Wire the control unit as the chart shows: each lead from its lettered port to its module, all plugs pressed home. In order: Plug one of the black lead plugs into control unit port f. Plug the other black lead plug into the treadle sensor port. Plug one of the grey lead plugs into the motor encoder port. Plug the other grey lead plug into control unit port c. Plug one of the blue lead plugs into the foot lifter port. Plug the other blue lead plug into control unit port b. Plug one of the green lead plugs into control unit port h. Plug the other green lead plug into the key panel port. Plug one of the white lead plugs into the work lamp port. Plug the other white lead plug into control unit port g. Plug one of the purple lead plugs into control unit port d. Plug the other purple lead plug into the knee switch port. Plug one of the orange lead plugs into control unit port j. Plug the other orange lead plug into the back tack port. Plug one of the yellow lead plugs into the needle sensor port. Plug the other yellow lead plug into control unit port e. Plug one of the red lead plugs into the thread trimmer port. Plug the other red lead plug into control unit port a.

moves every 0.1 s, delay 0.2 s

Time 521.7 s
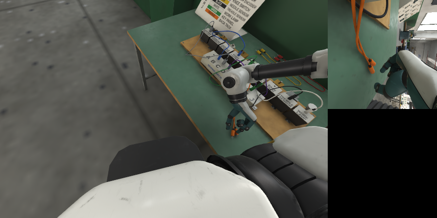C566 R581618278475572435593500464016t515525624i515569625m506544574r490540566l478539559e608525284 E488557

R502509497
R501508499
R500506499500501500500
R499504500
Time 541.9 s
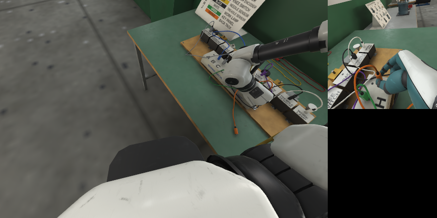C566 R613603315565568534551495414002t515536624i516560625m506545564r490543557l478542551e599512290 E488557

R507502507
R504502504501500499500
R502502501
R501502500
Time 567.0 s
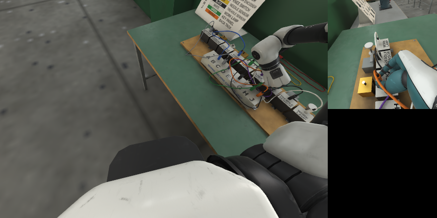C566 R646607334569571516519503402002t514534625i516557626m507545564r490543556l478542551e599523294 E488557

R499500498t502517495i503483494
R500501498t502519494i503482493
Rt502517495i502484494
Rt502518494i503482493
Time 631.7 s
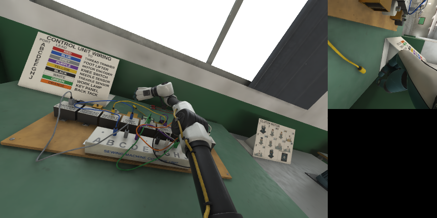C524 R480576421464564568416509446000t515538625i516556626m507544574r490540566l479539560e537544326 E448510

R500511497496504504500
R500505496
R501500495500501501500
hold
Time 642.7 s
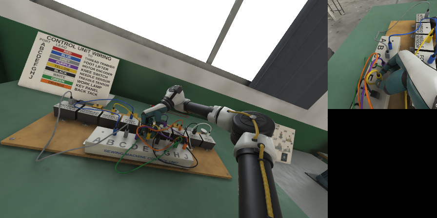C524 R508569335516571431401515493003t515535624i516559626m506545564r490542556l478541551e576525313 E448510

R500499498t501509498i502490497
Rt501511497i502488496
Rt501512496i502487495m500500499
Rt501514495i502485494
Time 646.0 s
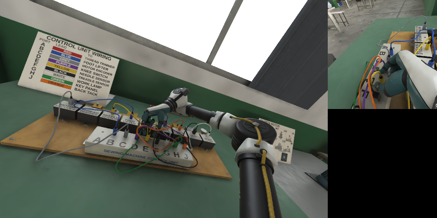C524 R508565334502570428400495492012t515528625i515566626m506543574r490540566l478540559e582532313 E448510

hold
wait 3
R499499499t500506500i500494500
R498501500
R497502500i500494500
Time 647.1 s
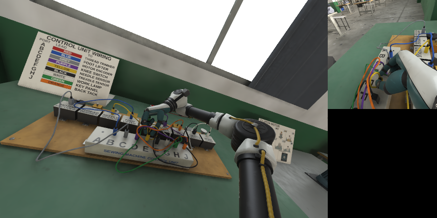C524 R507566335502569428400494492000t515535625i516557626m506543574r490540566l478540559e581531313 E448510

R500502498t500509497i501491496m500500499r500501499
R500505498t501518494i503485493m500500497r500500497l501500498
R501507498t502523491i504480489
R501508498500500500500i504480490m500500497r500500497l501500497
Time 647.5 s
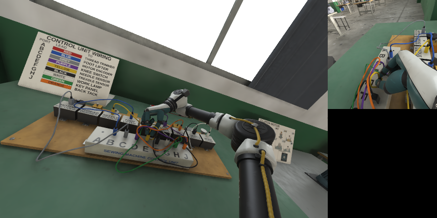C524 R507567335501569428400494492000t516535624i516554626m506543574r490540566l478540559e581531313 E448510

R501508498m500500497r500500497
R501509498i503480491m500500497r500500497l500500498
R501508498m500500497r500500497l500500498
R501508498
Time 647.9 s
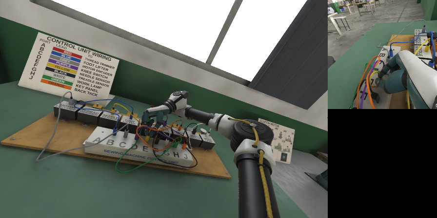C524 R507569335501569428400494492000t518537624i517553625m506544569r491540562l479540556e581532314 E448510

R501509498m500500497r500500497l500501498
R501509498
R501510498m500500497r500501498l500501498
R501511498
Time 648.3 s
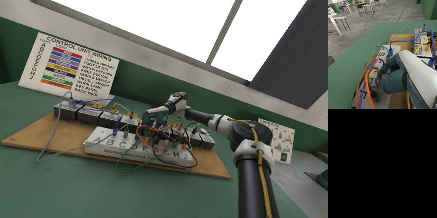C524 R507569335501569428401493493000t520538624i519554625m506544566r491540559l479540554e581533314 E448510

hold
R501511497m500501498r499501499l500501499
hold
hold
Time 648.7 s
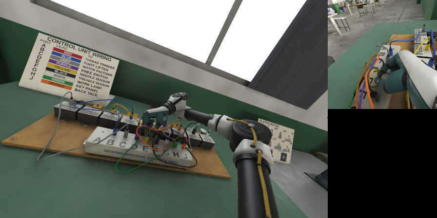C524 R507569336501569427401493492000t520538624i519554625m506544563r490541557l478542552e580533315 E448510

R501503497t497518493i501481491m500500501r500501500
R501496497t496508497i499491496m500499505r500500502l501500501
R501495497t496495500i498505499m500498508r500499506l501498505
R501496498t497490500i498512500m500499509r500499505l501498507
R501495498t497489501i498513501l500499503
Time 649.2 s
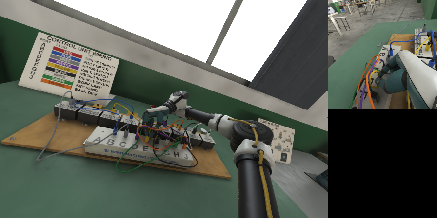C524 R508568334502569428400494492000t517535624i517556625m507543569r490541561l479541555e582532313 E448510

R500495498m500501504r500500502l500500502
R500493501t500497500i500503500r500500502l500500502
R500491505t500501500r500500502l500500502
R500488508t500501500i500499500r500500502l500499501
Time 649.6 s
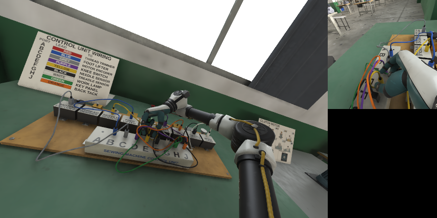C524 R508567335501569428400494492014t515526624i515567626m507544574r490541563l479540558e581531313 E448510

R500488507r500500502l500499501
R500492504
R500496500
hold
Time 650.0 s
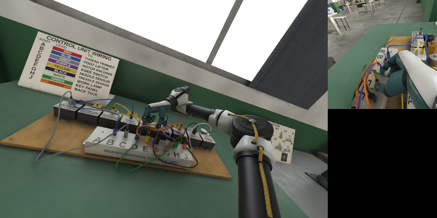C524 R508563338501569428400494492013t515527624i515567626m507544574r490540566l478539560e578528314 E448510

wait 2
R503491507t500505500i500494500
R505484516501500499500
R506476522505497500500t500505500i500493500
R505473520509493502500t500505500i501493500
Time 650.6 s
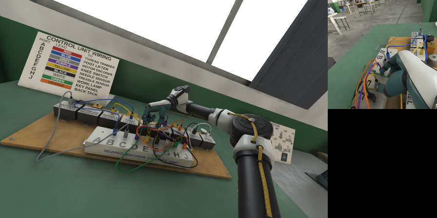C524 R509560341501570428400494492008t515530624i515563626m507544574r490541566l478539560e575526314 E448510

R503474515513489503500t500504500
R502480509514487503500t500505500
R501485505515486503500t500503499i500496499
R502488503515486503500t500502500i500500499
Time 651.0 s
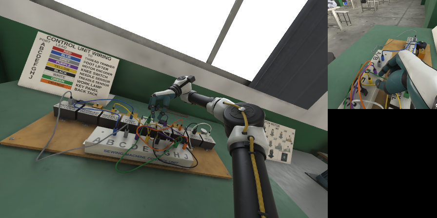C524 R510552349508580441403493479000t515535625i516556626m507544574r490541566l478539560e565520315 E448510

R502490502515486503500i500501500
R503491502514485503500
R503492503514485503500
R503493503514485503500
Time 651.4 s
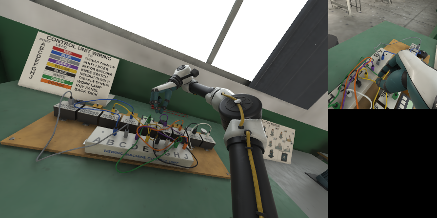C524 R511549351513590458408495461000t515537624i516556625m507544574r490541566l478539560e560515314 E448510

R504493503514485502500
R505493504514485502500
R505494505514485502500
R505495506513485502500
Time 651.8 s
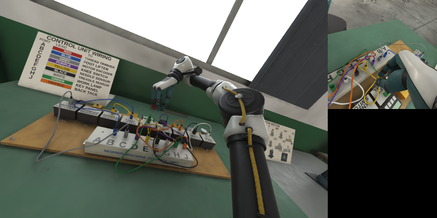C524 R513546355517597482420503440000t515537624i516556626m507544574r490541566l478539560e558512312 E448510

R506494507513484502500
R507494508513484502500
R507494509514484501500
R507495510514485501500
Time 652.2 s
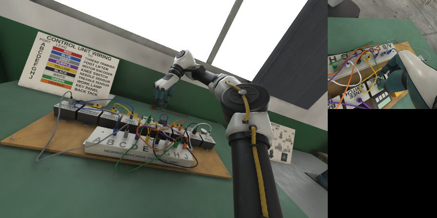C524 R515545359516599501433512427000t515537624i516556626m507544574r490541566l478539560e557509311 E448510

R507495512514485501500
R508495514514485501500
R509495516514485501500
R510495518514485501500
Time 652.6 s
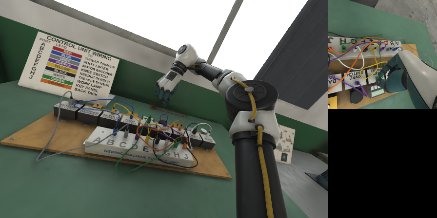C524 R518544365512597523449526418000t515537624i516556626m507544574r490541566l478539560e557507309 E448510

R510495520514485501500
R510496522514485500500
R510496524515486501500
R511497526515486501500
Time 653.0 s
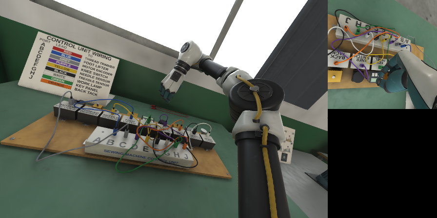C524 R522542375503589545469544416000t515537624i516556626m507544574r490541566l478539560e558506308 E448510

R512497527515486501500
R512497528515486501500
R512498528515486501500
R512499528515486501500
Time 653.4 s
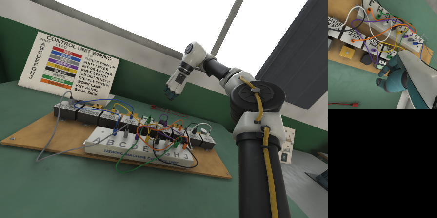C524 R526541387491578562484560422000t515537624i516556626m507544574r490541566l478539560e560508309 E448510

R511501528515486502500
R511501527515485502500
R510502526515485502500
R508502523514485502500
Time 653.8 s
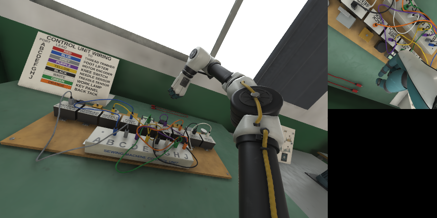C524 R530541398478566572496573432000t515537624i516556626m507544574r490541566l478539560e564511310 E448510

R506502521514485502500
R505502519514484502500
R504503517513484502500
R503504515513485501500
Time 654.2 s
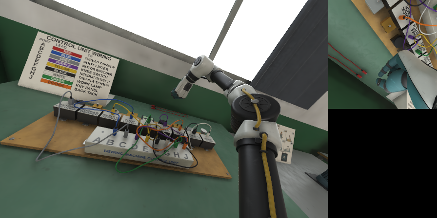C524 R532542409460550577507585448000t515537624i516556626m507544574r490541566l478539560e568515311 E448510

R502503513514485501500
R502502512514485501500
R502503510514485501500
R501503509514486501500
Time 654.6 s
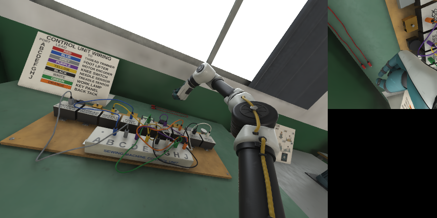C524 R533543415442535574515593467000t515537624i516556626m507544574r490541566l478539560e572520312 E448510

R500503507512488501500
R500501505511490501500
R500500502508492501500
R500500500506494501500
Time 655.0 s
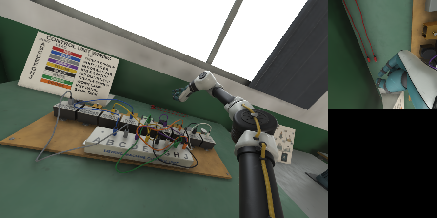C524 R532545420429522567518597487000t515537624i516556626m507544574r490541566l478539560e576524313 E448510

R500499499
R500499498502499500500
hold
hold
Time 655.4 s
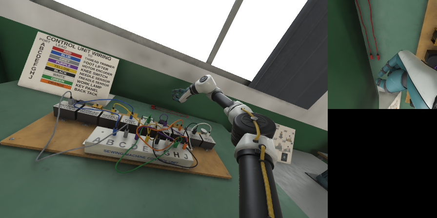C524 R532545421424517563518598495000t515537624i516556626m507544574r490541566l478539560e577526313 E448510

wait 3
R500498497
hold
hold
B498498504
B491492518
B482484536
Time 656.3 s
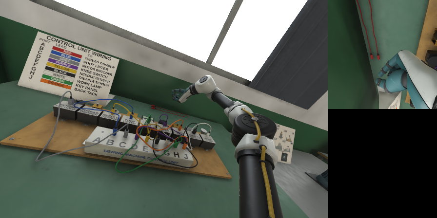C524 R532545421424517563518598496000t515537624i516556626m507544574r490541566l478539560e578526313 E448510

B474476552
B469472562
B469471564
R498499497 B471474558
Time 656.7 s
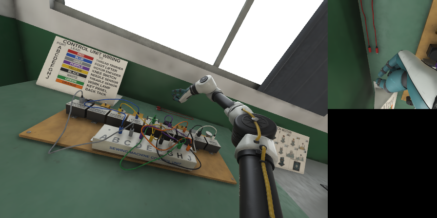C524 R533545421424517563518598496000t515537624i516556626m507544574r490541566l478539560e578526314 E448510

B478480544
B487488526
hold
hold
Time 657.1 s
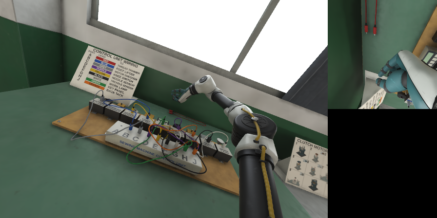C524 R532546421424517563518598496000t515537624i516556626m507544574r490541566l478539560e577526313 E448510

hold
hold
hold
hold
